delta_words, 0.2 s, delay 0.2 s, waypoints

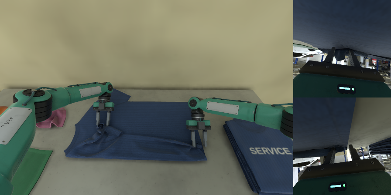R 270 647 293, 0 57 -82, 100 0 0, 46. L -252 646 416, -1 57 -82, 100 0 -1, 46. Base. Head 0 46. Camera 1470, 0 72 69, 100 0 0

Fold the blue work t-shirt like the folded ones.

R up 10 away 40 tipaway 5 cw 1 L up 10 away 30 tipaway 5 B500500500
